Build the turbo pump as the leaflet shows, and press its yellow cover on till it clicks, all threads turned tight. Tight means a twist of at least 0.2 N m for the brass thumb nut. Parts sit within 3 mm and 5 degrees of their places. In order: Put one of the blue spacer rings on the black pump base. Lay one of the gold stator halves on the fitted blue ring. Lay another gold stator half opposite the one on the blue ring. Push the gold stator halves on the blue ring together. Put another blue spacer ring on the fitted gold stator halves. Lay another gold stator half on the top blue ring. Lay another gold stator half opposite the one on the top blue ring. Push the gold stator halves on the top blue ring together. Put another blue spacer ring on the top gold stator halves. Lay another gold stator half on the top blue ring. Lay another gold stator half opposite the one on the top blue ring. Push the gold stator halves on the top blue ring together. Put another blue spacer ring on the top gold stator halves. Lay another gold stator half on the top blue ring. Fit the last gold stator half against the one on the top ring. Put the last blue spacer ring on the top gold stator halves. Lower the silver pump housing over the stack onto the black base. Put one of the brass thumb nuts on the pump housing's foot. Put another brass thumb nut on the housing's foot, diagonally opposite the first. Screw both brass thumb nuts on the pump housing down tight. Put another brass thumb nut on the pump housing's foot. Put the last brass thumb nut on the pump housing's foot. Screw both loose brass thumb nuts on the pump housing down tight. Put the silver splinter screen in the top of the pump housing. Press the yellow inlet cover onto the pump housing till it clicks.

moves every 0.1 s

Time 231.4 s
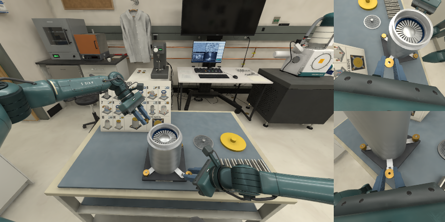C535 R519622315447571546566500575023e617562265 L477595359556579476457503410022e405538310 E511534

L492547499493507496500e515524510
L497548499495505495500e514527506
L499543498497504496500e513528505
L500536498498503496500e513524505
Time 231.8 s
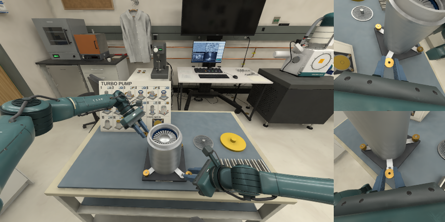C535 R519622315447571546566500575023e617562265 L476615359559573465450499413022e411550313 E511534

L500525499499502497500
L500515499499501498500
hold
L500501500
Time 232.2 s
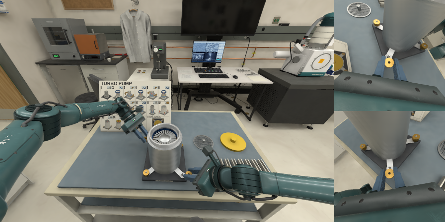C535 R519622315447571546566500575023e617562265 L476621358561570463449500414022e415555314 E511534

hold
hold
hold
R498501502 L503501498
R494501505 L506501496
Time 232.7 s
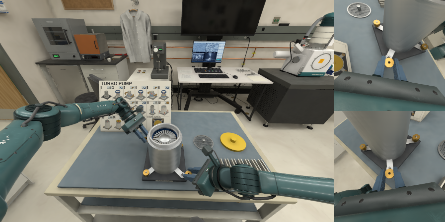C535 R519622316447571546566500575023e616562265 L477621358561571464449500414022e414555314 E511534

R490501508 L510502494
R488502510 L513502493
R491503508 L511503494
R495503504 L506503496
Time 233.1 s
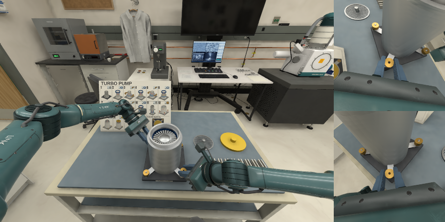C535 R515623319447571546566500575023e612564269 L481622355561571464449500414022e414555314 E511534

R498504501 L503503498
R500504500 L500503500
R499502501 L499502501
R498500501 L497501501
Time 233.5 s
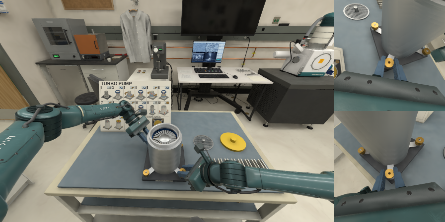C535 R514625320447571546566500575023e611565270 L481623355561570463449500414022e415556314 E511534

R498500499 L498501500
R499500498 L498501498
R500500498 L500501498
R502500499 L502501499
